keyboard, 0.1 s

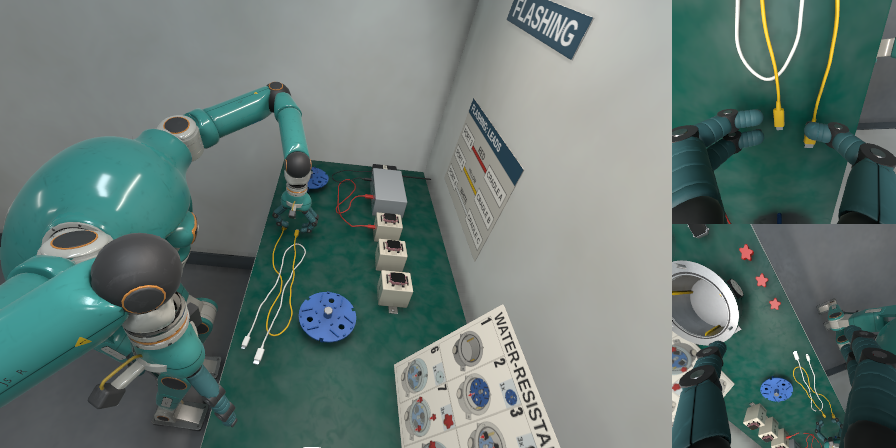R -155 491 207, -1 100 0, -89 0 46, 126, tips 0 -75 146, 12 74 147, -12 74 147. L -55 742 817, -1 100 0, -99 -1 13, 40, tips 0 29 130, 12 -28 130, -12 -28 130. Base. Camera 769, 7 65 75, 99 -10 0

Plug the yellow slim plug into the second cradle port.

L> d1 q1 x6 thumb 0 -5 0 index 0 5 0 middle 0 5 0
